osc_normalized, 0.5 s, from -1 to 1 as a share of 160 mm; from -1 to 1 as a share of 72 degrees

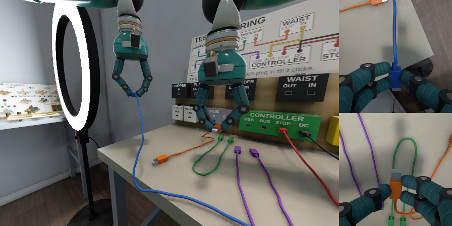R 455 32 104, 11 -3 -99, 15 99 -1, 10, tips 0 -13 144, 12 14 146, -12 12 146. L 456 267 180, 9 7 -99, -69 73 -1, 9, tips 0 13 144, 12 -14 146, -12 -12 146. Base. Head 23 9. Camera 181 36 170, 91 39 -16, 39 -92 0

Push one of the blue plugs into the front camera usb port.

[-0.040, 0.158, -0.296, -0.001, -0.003, -0.216, 1.00, 0.000, 0.000, 0.000, 0.000, 0.000, 0.000, 0.000, 0.000, 0.000, -0.518, 0.270, -0.140, 0.002, -0.002, 0.052, 1.00, 0.000, 0.013, 0.014, 0.000, -0.009, 0.009, 0.000, -0.009, 0.006, 0.000, 0.000, 0.000, 0.000, 0.000]
